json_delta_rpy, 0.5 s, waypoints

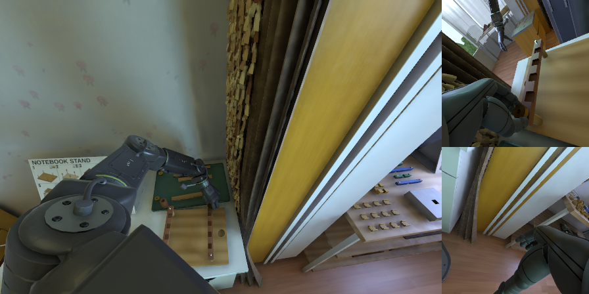R 223 -260 733, -9 -3 -100, 95 29 -10, 81, tips 13 -10 103, 18 89 104, 3 90 105, -11 90 102, -24 88 86. L 406 310 838, 0 0 -100, 15 99 0, 17, tips 16 -25 104, 18 -59 106, 4 -51 105, -8 -36 47, -18 -35 43. Base. Head 35 45. Camera 121 47 1596, 58 41 -70, 58 -81 0

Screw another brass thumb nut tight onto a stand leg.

{"right": {"position": {"x": -1.0, "y": 0.5, "z": 0.4}, "rotation": {"roll": 0.0, "pitch": -0.1, "yaw": 0.0}}, "left": {"position": {"x": -2.1, "y": 0.9, "z": 0.0}, "rotation": {"roll": 0.3, "pitch": 0.3, "yaw": -4.2}, "grip": 0.00, "thumb": {"thumb_x": -2.8, "thumb_y": -12.2, "thumb_z": -2.8}, "index": {"index_x": 1.2, "index_y": 14.6, "index_z": -3.3}, "middle": {"middle_x": 0.9, "middle_y": 5.0, "middle_z": -1.6}, "ring": {"ring_x": -0.2, "ring_y": -0.5, "ring_z": -0.6}, "little": {"little_x": 0.4, "little_y": 0.2, "little_z": 0.1}}, "base": {"forward": 0.0, "left": 0.1, "turn_left": 0.0}, "head": {"pan": -0.1, "tilt": 0.0}}
